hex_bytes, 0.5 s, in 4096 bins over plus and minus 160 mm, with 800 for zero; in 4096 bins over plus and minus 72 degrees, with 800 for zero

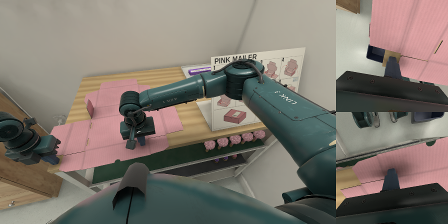R -102 469 275, 1 100 1, -98 1 -22, 0. L -412 472 201, 0 100 1, 97 0 23, 0. Base. Head -11 47. Camera 1344, 0 73 68, 100 0 0

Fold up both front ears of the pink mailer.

81E7EC801800800800FF77E38A17CE800800800FF3800800800800800
